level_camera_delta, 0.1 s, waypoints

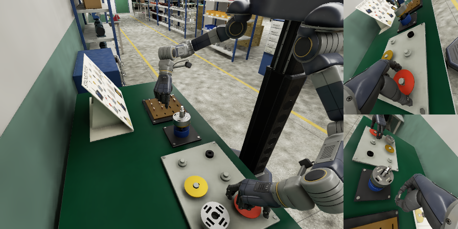R -27 441 708, -1 100 0, -16 0 -99, 3, tips 15 34 124, 16 58 125, 7 45 63, -10 41 56, -22 41 51. L 233 546 287, 0 100 0, 81 0 -59, 92, tips 15 7 125, 24 -100 126, 6 -100 125, -10 -40 66, -22 -39 60. Base. Camera 564, -1 58 82, 100 1 0

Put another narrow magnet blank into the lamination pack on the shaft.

R530487462499525499497t502515495i502486495m500500500r500502499l500501499 L500500499500500500499t500500500i500501500m500499500r500500500l501500499 B500500500
